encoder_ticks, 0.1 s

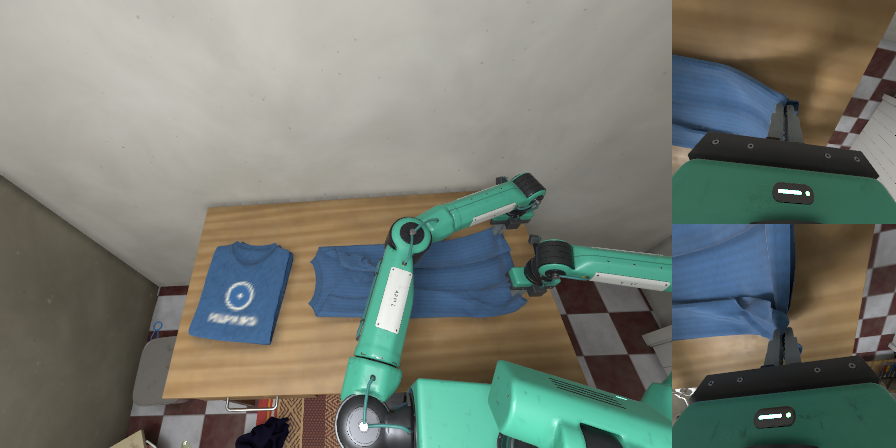R joints 105 48 -104 128 -83 80 72, 440 -173 117, 0 4 -100, 11 -99 -4, 4. L joints 95 -10 -97 54 -82 88 69, 647 -158 115, 0 3 -100, 10 -99 -3, 3. Torso joints 547. Base. Camera 57 242 1049, 53 11 -84, 9 -99 -8
3247,2594,860,3506,1100,2953,2866,4,3131,1933,948,2659,1114,3050,2833,3,547,0,0,2048

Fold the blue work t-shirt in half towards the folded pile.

3285,2539,883,3492,1151,2975,2901,2,3160,1989,967,2727,1129,3065,2845,1,546,0,0,2048
